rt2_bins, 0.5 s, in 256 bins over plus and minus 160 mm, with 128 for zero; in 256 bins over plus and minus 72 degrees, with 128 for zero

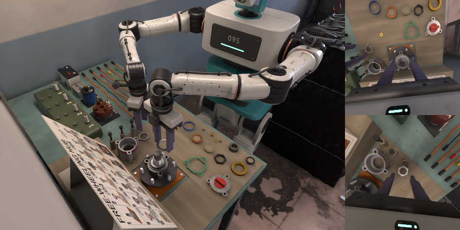R 473 -195 905, 0 0 -100, -89 -46 0, 56. L 546 1 987, -2 0 -100, 10 100 0, 51. Base. Camera 919 358 1602, -56 -47 -68, -65 76 1

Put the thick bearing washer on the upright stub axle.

0 127 127 87 128 128 128 144 145 123 121 128 128 128 174 128 128 128
